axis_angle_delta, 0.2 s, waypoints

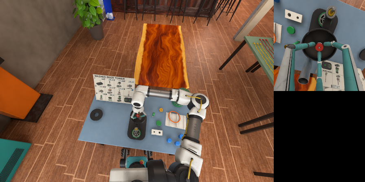R 440 -19 187, 0 0 -100, 36 93 0, 37, tips 0 -25 200, 21 13 200, -22 13 199. Base. Camera 111 -7 1114, 53 -1 -85, -2 -100 0

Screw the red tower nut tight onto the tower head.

position: 0.0 0.0 0.1; rotation: 0.02 0.02 -1.00 3.0; gripper: 2.5; thumb: 0.0 0.5 0.0; index: -0.4 -0.3 0.0; middle: 0.9 -0.5 0.0
